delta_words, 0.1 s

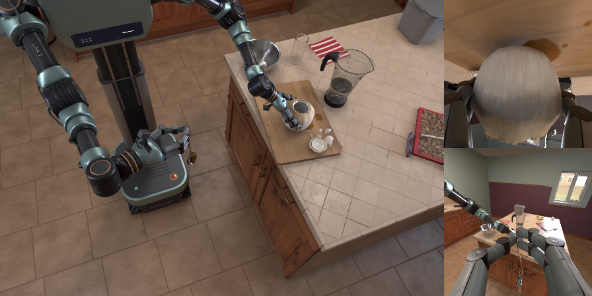R -79 742 499, 74 14 66, 67 -13 -73, 0, tips 0 -10 145, 12 6 146, -12 5 146. L 361 1137 871, 77 63 -9, 11 0 99, 120, tips 0 68 146, 12 -68 147, -12 -70 147. Camera 1234, 3 85 52, 100 -3 0

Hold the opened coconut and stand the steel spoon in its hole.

R left 2 up 1 away 1 tipaway 0t500514494i500488494m500489495 L left 14 up 36 near 11 cw 7 tipright 1 close 15t500465503i500528504m500524505
